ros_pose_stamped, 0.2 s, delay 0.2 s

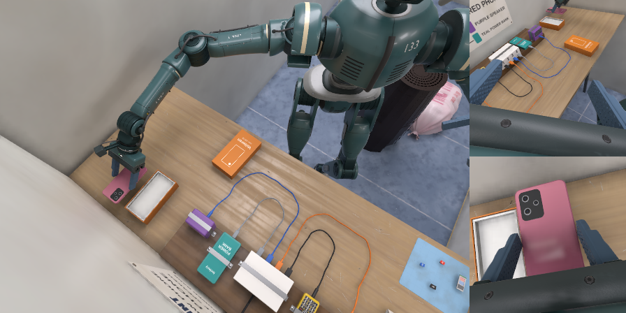R 472 -742 84, 54 -29 -79, -48 -88 -1, 70. L 399 125 357, 15 -92 -37, -94 -2 -34, 110. Base. Camera 740 -307 891, -43 -9 -90, -12 99 -4
right_pose: {position: {x: 0.4721, y: -0.7423, z: 0.0839}, orientation: {x: 0.917, y: -0.235, z: 0.315, w: 0.075}}
right_gripper: {position: 0.0705}
left_pose: {position: {x: 0.3992, y: 0.1248, z: 0.3568}, orientation: {x: 0.522, y: -0.642, z: 0.489, w: 0.278}}
left_gripper: {position: 0.1100}
base: {forward: 0.0000, left: 0.0000, turn_left: 0.000}

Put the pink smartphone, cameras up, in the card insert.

right_pose: {position: {x: 0.4854, y: -0.7018, z: 0.0756}, orientation: {x: 0.917, y: -0.231, z: 0.315, w: 0.073}}
right_gripper: {position: 0.0639}
left_pose: {position: {x: 0.3988, y: 0.1250, z: 0.3569}, orientation: {x: 0.522, y: -0.642, z: 0.489, w: 0.278}}
